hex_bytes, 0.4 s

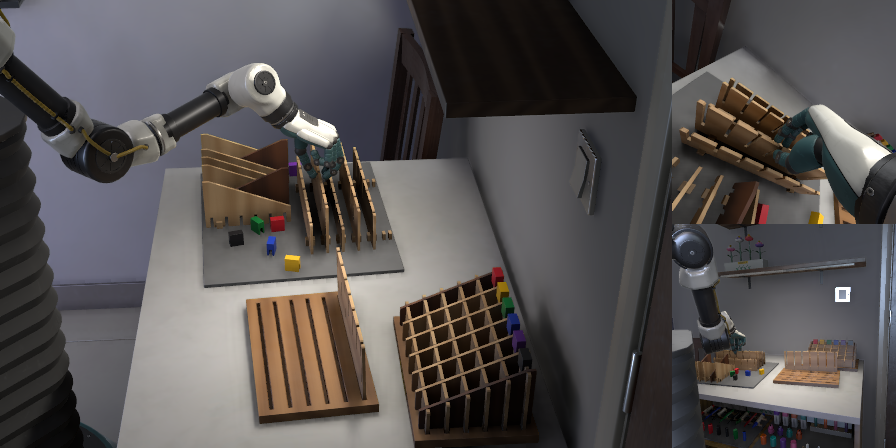R -41 960 1735, 5 100 0, 100 -5 8, 9, tips 15 35 124, 24 58 126, 7 59 125, -10 40 66, -22 39 59. Base. Camera 1067, -1 53 85, 100 1 0

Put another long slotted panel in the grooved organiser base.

8037F781E800800800FFF7F582C8008027C08037FA7B5802800800800800800800800800800
